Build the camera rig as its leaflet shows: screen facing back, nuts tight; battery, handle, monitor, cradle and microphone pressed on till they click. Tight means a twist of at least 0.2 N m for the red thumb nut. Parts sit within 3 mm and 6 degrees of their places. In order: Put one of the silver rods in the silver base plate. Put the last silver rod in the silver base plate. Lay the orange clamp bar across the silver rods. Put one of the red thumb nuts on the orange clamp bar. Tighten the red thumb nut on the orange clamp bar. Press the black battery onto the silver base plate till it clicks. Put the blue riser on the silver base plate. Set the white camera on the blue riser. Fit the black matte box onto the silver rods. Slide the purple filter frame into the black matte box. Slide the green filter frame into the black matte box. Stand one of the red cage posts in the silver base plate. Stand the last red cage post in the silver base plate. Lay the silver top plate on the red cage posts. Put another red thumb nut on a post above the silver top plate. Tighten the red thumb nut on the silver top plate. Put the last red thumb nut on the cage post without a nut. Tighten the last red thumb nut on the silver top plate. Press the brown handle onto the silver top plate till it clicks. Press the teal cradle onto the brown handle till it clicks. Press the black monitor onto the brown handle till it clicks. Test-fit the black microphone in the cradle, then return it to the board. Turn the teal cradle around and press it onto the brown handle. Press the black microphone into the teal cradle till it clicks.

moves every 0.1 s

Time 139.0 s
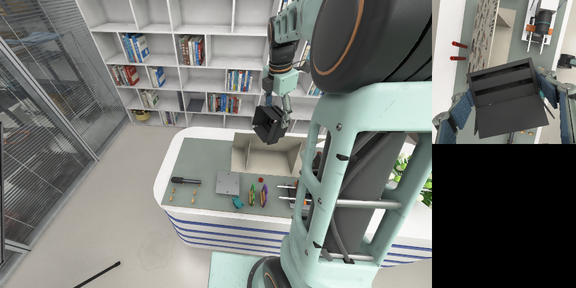C547 R564595368521598507531500405093e537509280

R539502463499508500500
R538505464500508500500
R536511465500509499500
R534518467500510499500
R531528472499510499500
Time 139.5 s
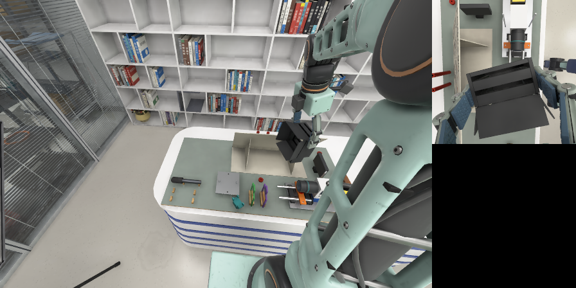C546 R583602349522597503515500401093e542506268

R526536476499511499500
R519543482500511498500
R513547486500510498500
R507549492500508499500
R504550497500507499500
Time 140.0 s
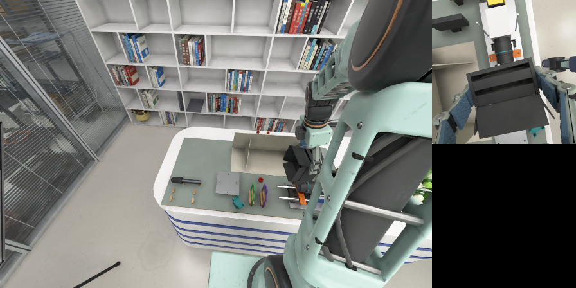C547 R591627341525597498496499400093e543508276

R501546499501507499500
R500542499501506499500
R499534500
R499531500
R500529500
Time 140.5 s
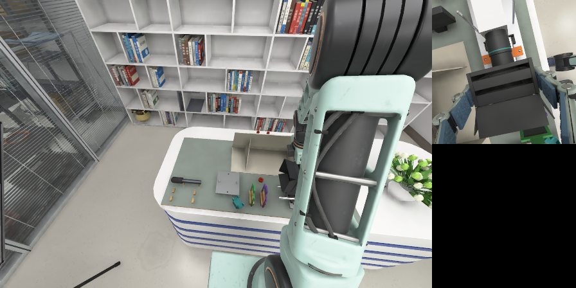C547 R592648341526597497489500401093e542515291

R500528500
R499526500
R499519500
R500509500
hold
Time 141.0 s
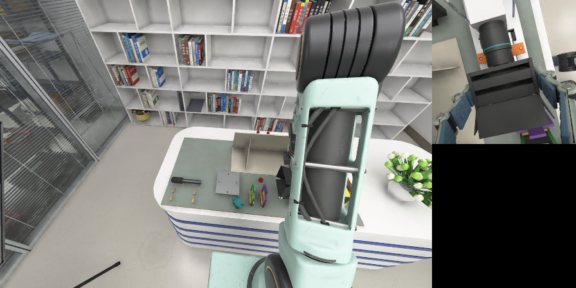C547 R592658341526597497489500401093e543520300

R500499500
hold
hold
R500502500
R500504501
R499505501
